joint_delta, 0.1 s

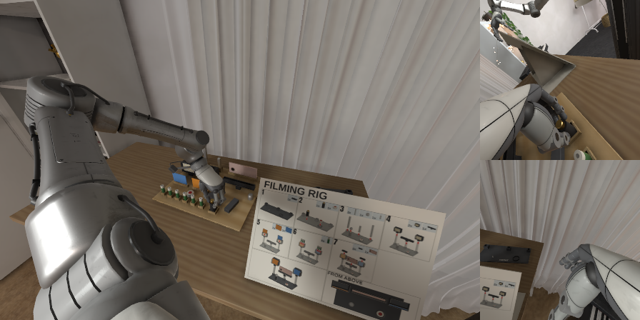R joints 69 57 -33 93 -100 82 -141, 649 -147 321, -10 28 -95, 98 21 -4, 104, tips 9 -10 133, 25 112 135, 7 113 135, -11 113 131. L joints 35 109 -62 112 144 -50 -90, 394 512 58, 0 0 -100, -22 97 0, 21, tips 15 -29 134, 26 -67 136, 6 -65 135, -11 -43 72. Torso joints 668. Base. Head 46 33. Camera 121 71 587, 58 61 -55, 72 -69 0

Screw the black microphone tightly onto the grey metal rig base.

L500500500500500500500483t501490498i499506499m500502498r500500498 B500500500
